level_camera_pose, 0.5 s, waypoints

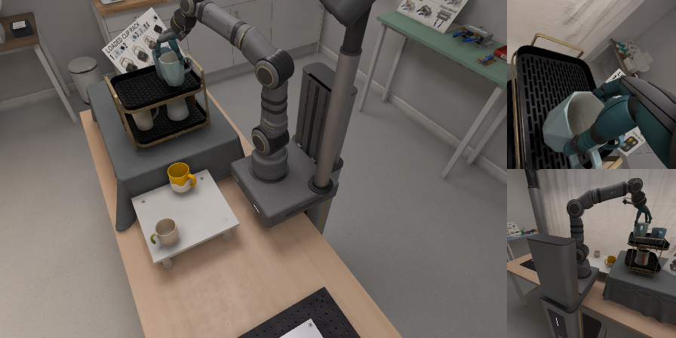R -287 556 1007, -2 100 0, -94 -2 33, 72, tips 13 -4 105, 19 81 106, 3 81 105. Base. Camera 1095, -1 74 67, 100 1 0
R428639502498600500406498533072t500500500i500500500m500500500 B500500500

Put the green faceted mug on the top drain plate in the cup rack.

R428645502498600500406498533057t501537500i497474501m501481499
